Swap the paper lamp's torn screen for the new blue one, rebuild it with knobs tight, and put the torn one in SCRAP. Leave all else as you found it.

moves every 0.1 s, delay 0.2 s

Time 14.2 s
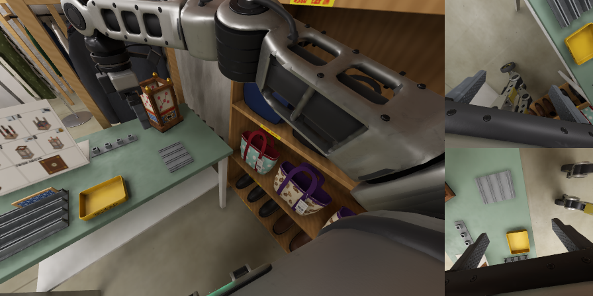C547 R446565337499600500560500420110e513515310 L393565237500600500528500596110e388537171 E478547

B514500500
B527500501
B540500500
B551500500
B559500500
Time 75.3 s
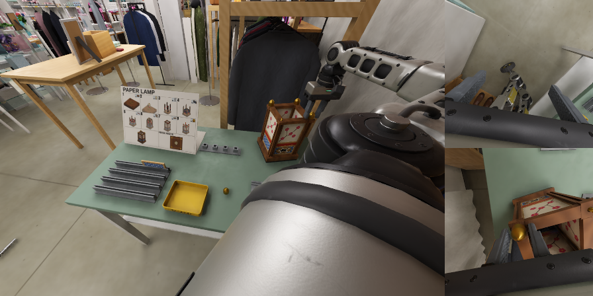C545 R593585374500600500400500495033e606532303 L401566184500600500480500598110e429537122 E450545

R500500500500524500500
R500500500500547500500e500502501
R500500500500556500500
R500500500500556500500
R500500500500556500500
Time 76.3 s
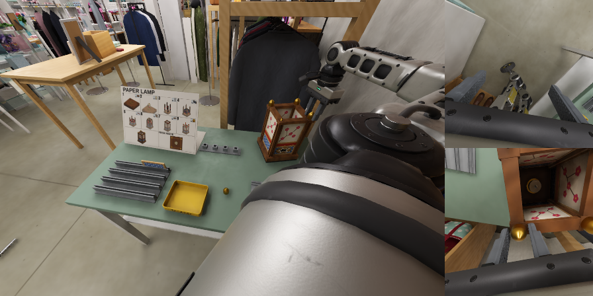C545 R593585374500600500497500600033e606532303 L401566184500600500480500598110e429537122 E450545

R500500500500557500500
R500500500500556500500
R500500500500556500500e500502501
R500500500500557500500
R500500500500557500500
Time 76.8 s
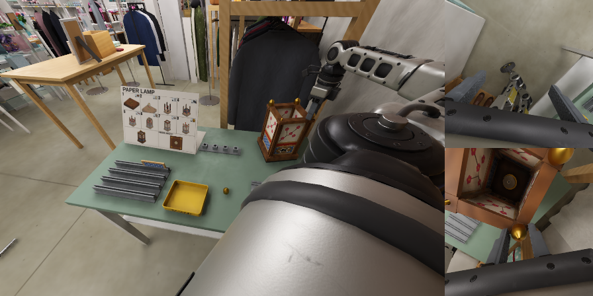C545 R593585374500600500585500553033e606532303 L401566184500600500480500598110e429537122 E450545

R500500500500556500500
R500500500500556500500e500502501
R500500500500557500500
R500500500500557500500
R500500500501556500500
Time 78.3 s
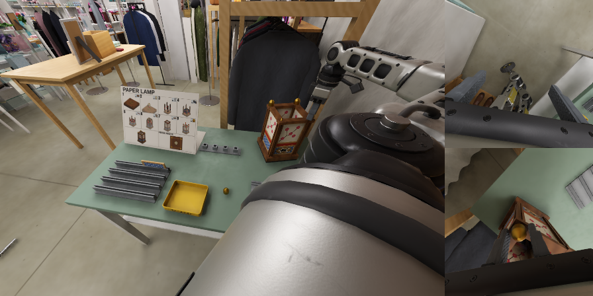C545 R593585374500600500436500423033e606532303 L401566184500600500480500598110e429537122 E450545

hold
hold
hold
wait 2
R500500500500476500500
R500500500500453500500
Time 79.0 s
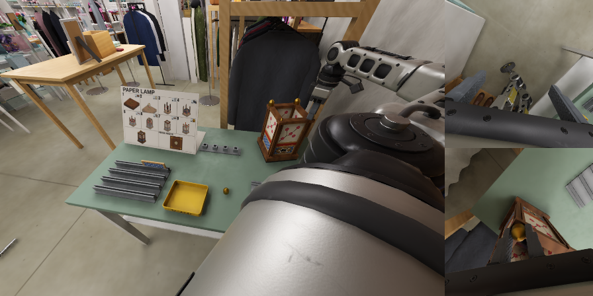C545 R593585374500600500436500423023e606532303 L401566184500600500480500598110e429537122 E450545

R500500500500444500500e500502501
R500500500500444500500
R500500500500444500500
R500500500500443500500
R500500500500443500500e500501501
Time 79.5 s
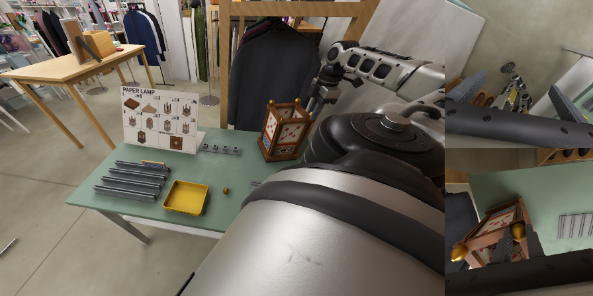C545 R593585374500600500516500401023e606532303 L401566184500600500480500598110e429537122 E450545

R500500500500444500500
R500500501500444500500
R500500501500443500500
R500500500501443500500e501502499
R500500500501443500500
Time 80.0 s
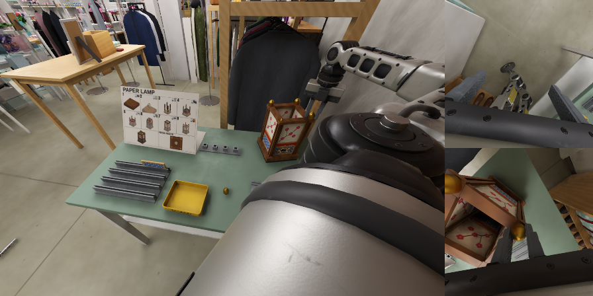C545 R593585374500600499594500465023e605531303 L401566184500600500480500598110e429537122 E450545

R500500500500443500500
R500500501500444500500
R500500501500444500500e500503501
R500500500500443500500
R500500500501443500500
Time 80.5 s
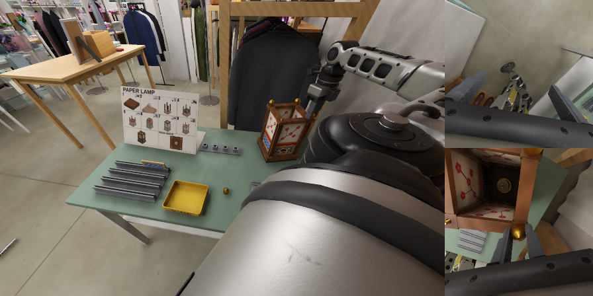C545 R593585374500600500577500563023e606532303 L401566184500600500480500598110e429537122 E450545

R500500500501444500500
R500500501500444500500
R500500501500443500500e500503501
R500500500501443500500
R500500500501443500500
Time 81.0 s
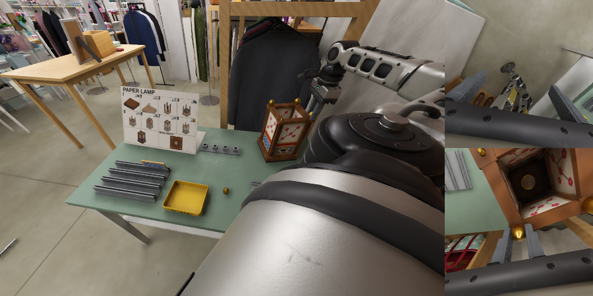C545 R593585374500600499484501599023e605532303 L401566184500600500480500598110e429537122 E450545

R500500500501443500500
R500500501500444500500
R500500500500444500500e500502501
R500500500500447500500
R500498500500466500500
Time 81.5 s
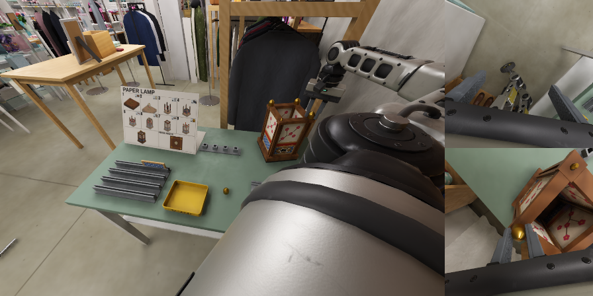C545 R593585374500600500406500535023e606532303 L401566184500600500480500598110e429537122 E450545

R500496500
hold
hold
hold
R500484500
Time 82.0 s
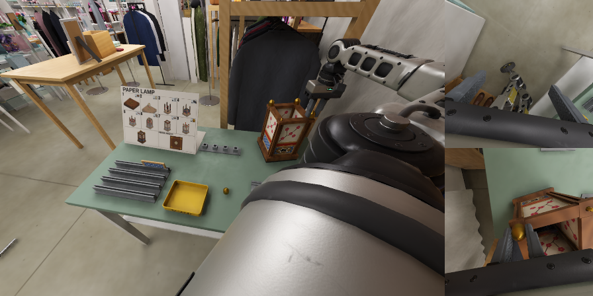C545 R593584374500600500400500496023e606532303 L401566184500600500480500598110e429537122 E450545

R497470498500501500500
R483472491500506500500
R467483484500513500500e502501496
R456494478500518500500e503504494
R450502474500521501500e502503496
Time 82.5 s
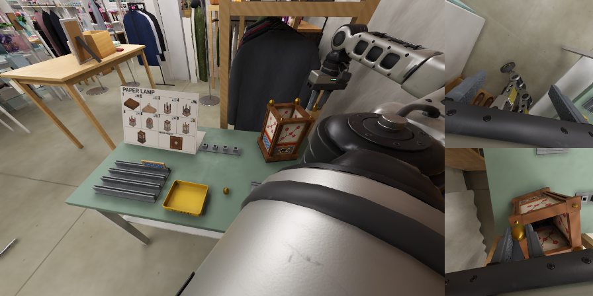C545 R588574372500600500400500502023e606531302 L401566184500600500480500598110e429537122 E450545

R448509473499522501500e500501500
R448515474499523501500e498502505
R451524475499524500500
R455532477500524501500
R458538479500523501500
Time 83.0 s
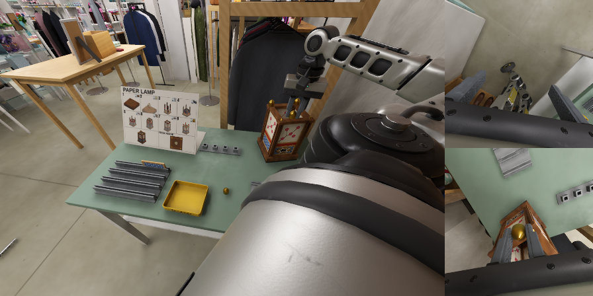C545 R561578358500600501409500541023e606532303 L401566184500600500480500598110e429537122 E450545

R461541480500523501500
R463543481500523500500
R466546482500523500500e486503525
R470549484500522501500e481507528
R473550486500522501500
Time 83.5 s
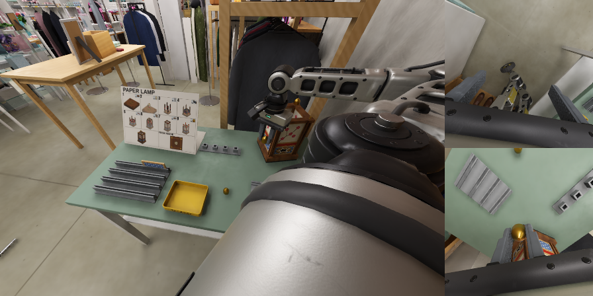C545 R540600347501600500434500575023e600532313 L401566184500600500480500598110e429537122 E450545

R475551487500522501500
R476552488500521500500
R477550489500519500500
R480545490500517500500
R487535493500512501500
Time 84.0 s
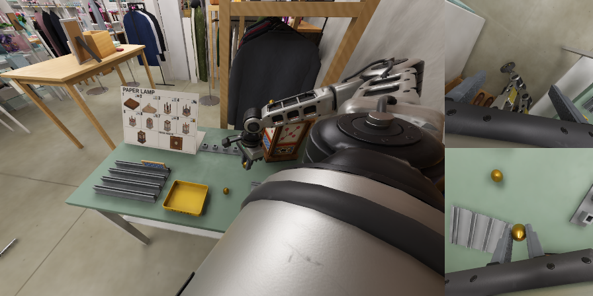C545 R526627340501600500468500595023e584536330 L401566184500600500480500598110e429537122 E450545

R494526496500506501500
R498520499
R500517500
R500510500
R500503500
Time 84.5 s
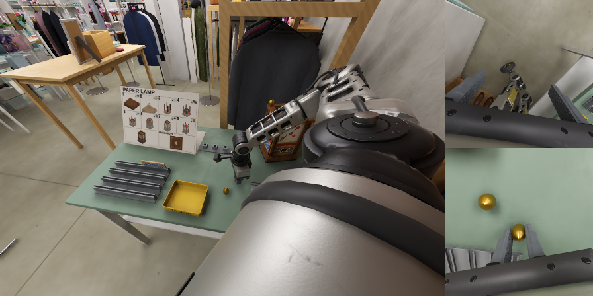C545 R521644338500600500482500598023e574541336 L401566184500600500480500598110e429537122 E450545

hold
hold
R500501500500500500518
hold
hold
hold
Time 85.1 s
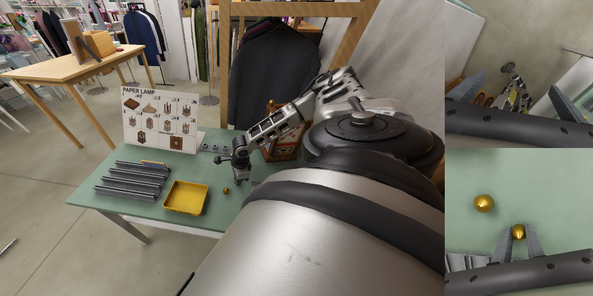C545 R521645338500600500482500598040e574541336 L401566184500600500480500598110e429537122 E450545

R500490500
R500474501
R502462504500508500500
R506458509500522500500
R510458516500536500500
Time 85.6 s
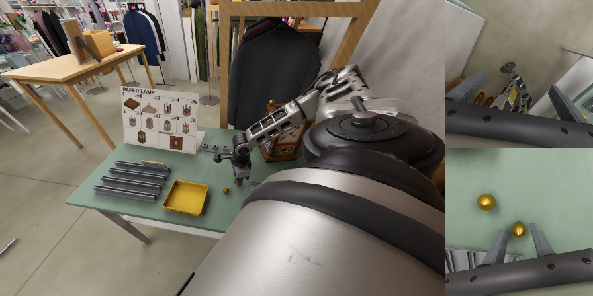C545 R521638338500600500483500599041e579538334 L401566184500600500480500598110e429537122 E450545

R513460522500548499500
R515461524499554500500
R515461525500556500500e518497484
R516461525500556500500e515500486
R515462525500556500500e511501490
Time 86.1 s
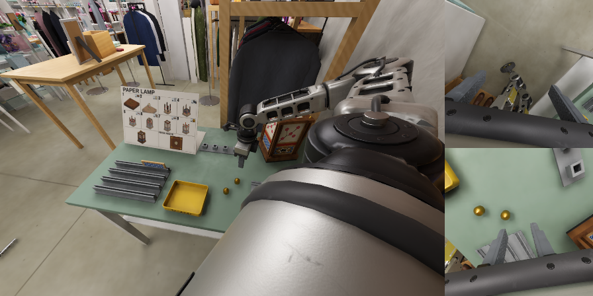C545 R528614349500600500566500575041e591533324 L401566184500600500480500598110e429537122 E450545

R515463526500556500500e507500493
R516465526500556500500e504501496
R517468526500556500500e502501497
R517471527500556500500e498501500
R516473528499556500500e496501504
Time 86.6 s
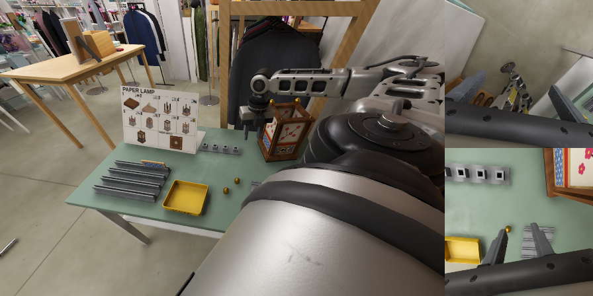C545 R536596362500600500600500491041e595533320 L401565184500600500480500598110e429537122 E450545

R517474529500555500500
R517475529500555499500
R518475529500556499500
R518479530500556500500
R519485532501555500500
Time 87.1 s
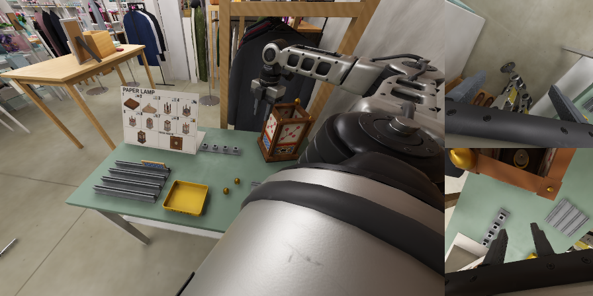C545 R545582377500600499543499410041e592533323 L401566184500600500480500598110e429537122 E450545

R520492534501555499500
R522497536500555499500
R520501533500549500500
R516502526501538500500
R510502517501524499500
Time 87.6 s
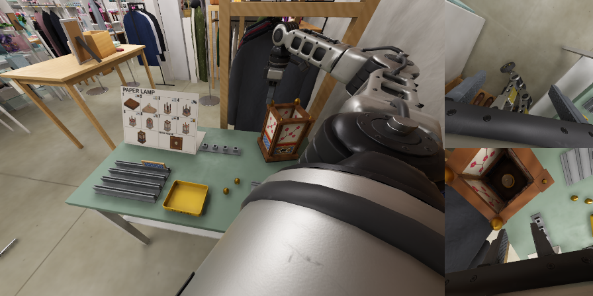C545 R556576395499600499445499416041e584532330 L401566184500600500480500598110e429537122 E450545

R504501508501511499500
R501500502
hold
hold
R500510500
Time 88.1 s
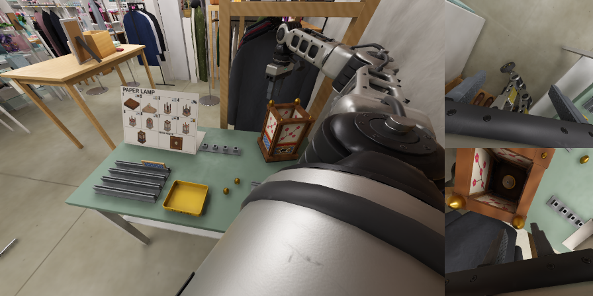C545 R560577400500600500423500437041e581532332 L401566184500600500480500598110e429537122 E450545

R501519500
R501522500
R500519500
R500511500
hold
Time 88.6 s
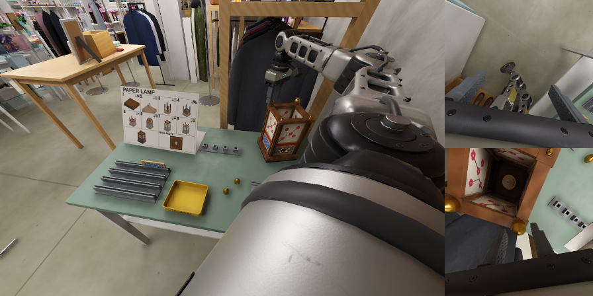C545 R560584400500600500423500436041e582533332 L401566184500600500480500598110e429537122 E450545

R500500500
R500500500500500500460
hold
hold
hold
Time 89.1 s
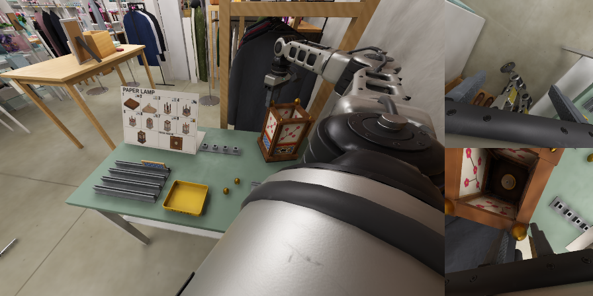C545 R560586400500600500423500436024e582533332 L401566184500600500480500598110e429537122 E450545

R500500500500497500500
R500500500500483500500
R500500500500470500500
R500500500500476500500
hold
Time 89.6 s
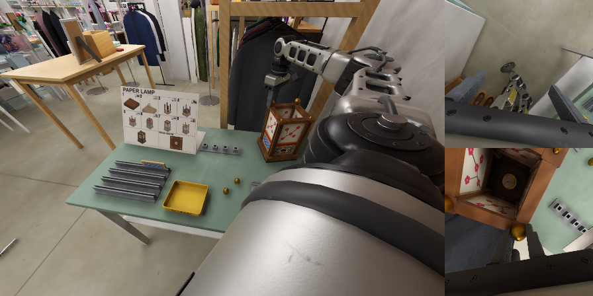C545 R560586400500600500434500425024e582533332 L401566184500600500480500598110e429537122 E450545

hold
R500500501500500500500
hold
hold
R501500500500478500500
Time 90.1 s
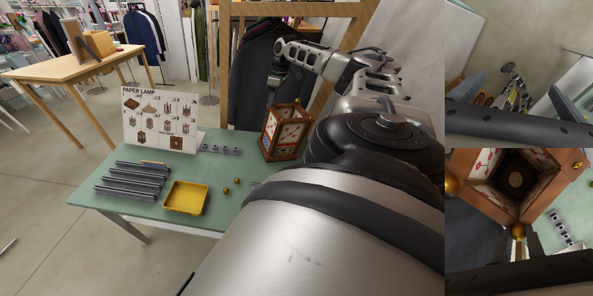C545 R560586401500600500446500416024e582533332 L401566184500600500480500598110e429537122 E450545

R501500500500457500500
R500500500500448500500
R500500500500448500500
R500500500501447500500
R501500500501447500500
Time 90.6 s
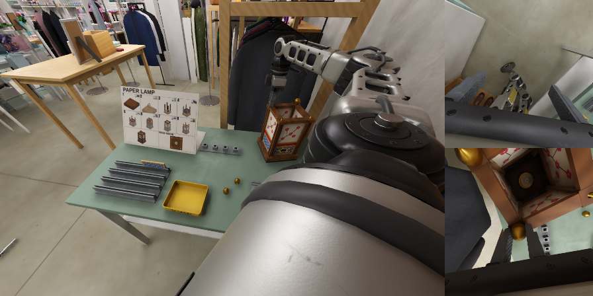C545 R560586400500600499503500400024e582533332 L401566184500600500480500598110e429537122 E450545

R501500501500448500500
R500500501500448500500
R500500500501447500500
R500500500501447500500
R500500500500447499500
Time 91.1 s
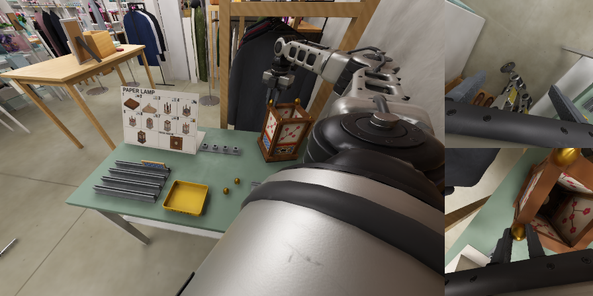C545 R560586400500600499584500446024e582533332 L401566184500600500480500598110e429537122 E450545

R499500500500448499500
R500500500500448499500
R500500500500447500500
R500500501500447500500
R500500501500447500500
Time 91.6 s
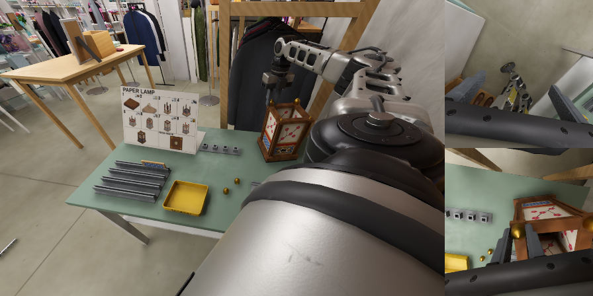C545 R560586400500600500592500540024e582533332 L401566184500600500480500598110e429537122 E450545

R500500500501447500500
R500500500501448499500
R499500501501448499500
R499500501500447500500
R499500500500447500500
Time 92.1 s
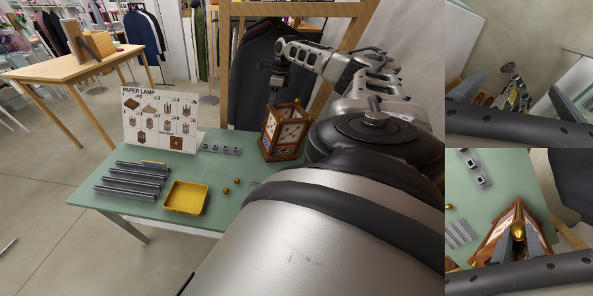C545 R560586400500600500519500598024e582533332 L401566184500600500480500598110e429537122 E450545

R499500500501447500500
R500500500500448500500
R500500500500448500500
R500500500500447500500
R500500500500447500500
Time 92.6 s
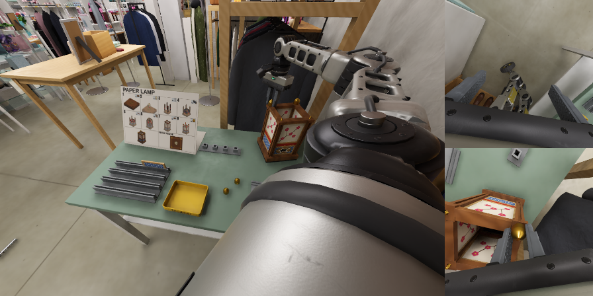C545 R560586400500600500429500571024e582533332 L401566184500600500480500598110e429537122 E450545

R500500500500448500500
R500500500500451500514
R500500500500469500509
R500500500500489500500
hold
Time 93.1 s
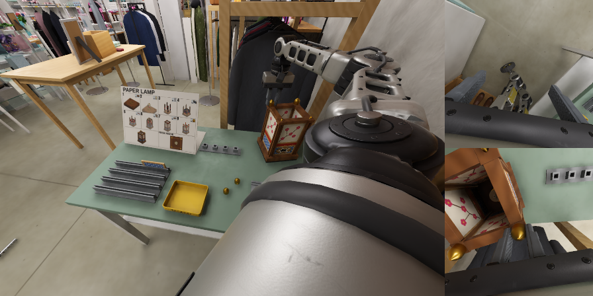C545 R560586400500600500401500487038e582533332 L401566184500600500480500598110e429537122 E450545

R500500500500500500500
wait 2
R500500500500523500500
R500500500500547500500
R500500500500556500500
R501500500500556500500
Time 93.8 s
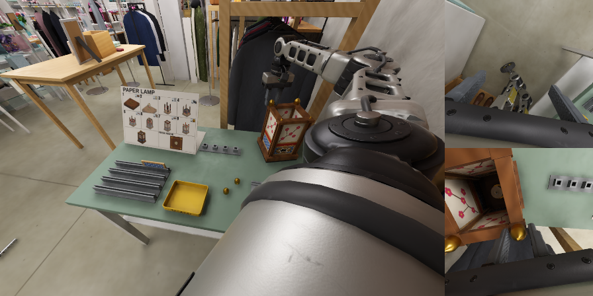C545 R560586400500600500400500505033e582533332 L401566184500600500480500598110e429537122 E450545

R501500500500557500500
R500500500500557500500
R499500500500556500500
R500500500500556500500
R500500500500557500500
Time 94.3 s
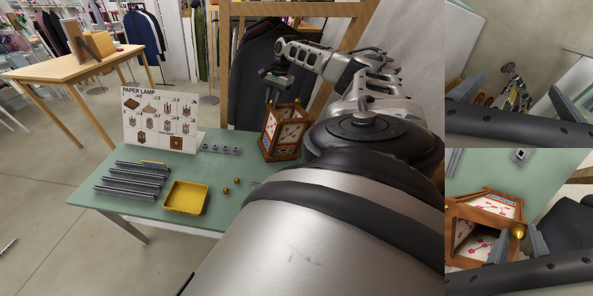C545 R560586400500600500455500589033e582533332 L401566184500600500480500598110e429537122 E450545

R500500500500557500500
R500500500500556500500
R500500500499556500500
R500500500499557500500
R500500500500557500500
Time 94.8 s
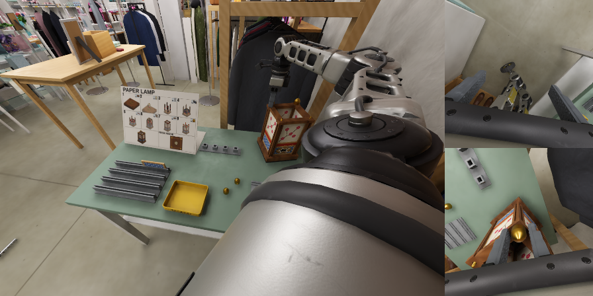C545 R560586400500600500554500584033e582533332 L401566184500600500480500598110e429537122 E450545

R500500500500556500500
R500500500500556500500
R500500500500557500500
R500500500500557500500
R500500500500556500500
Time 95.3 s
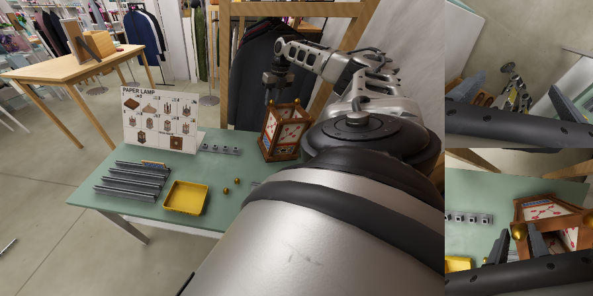C545 R560586400500600500600500495033e582533332 L401566184500600500480500598110e429537122 E450545

R500500500500556500500
R500500500500557500500
R500500500500553500500
R500500500500533500500
R500500500500512500500
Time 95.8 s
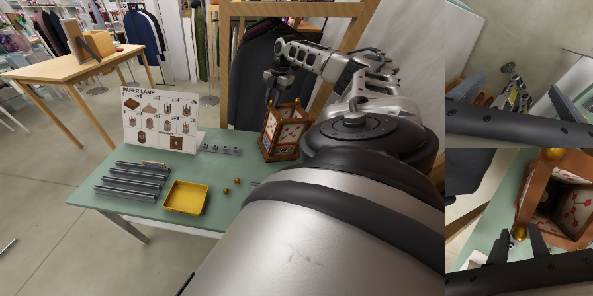C545 R560586400500600500546500411033e582533332 L401566184500600500480500598110e429537122 E450545

hold
R500500500500500500467
hold
hold
hold
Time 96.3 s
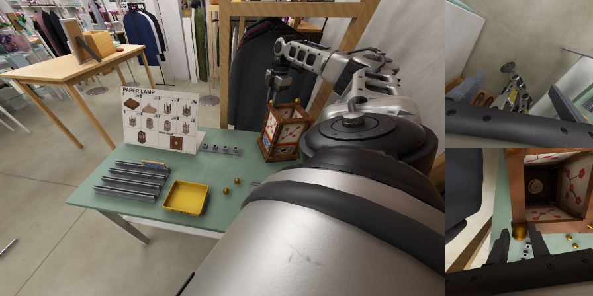C545 R560586400500600500527500404024e582533332 L401566184500600500480500598110e429537122 E450545

R500500500500496500500
R500500500500477500500
R500500500500456500500
R500500500500445500500
R500500500500443500500
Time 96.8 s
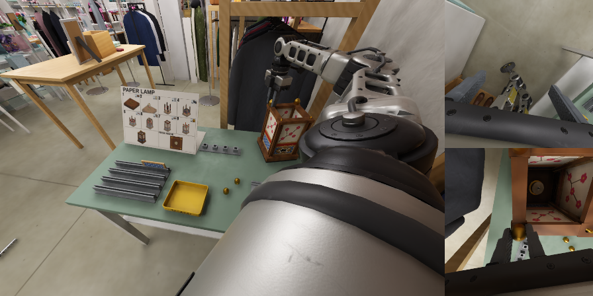C545 R560586400500600500548500413024e582533332 L401566184500600500480500598110e429537122 E450545

R500500500501444500500
R500500500501444500500
R500500501500443500500
R500500501500443500500
R500500500500443499500
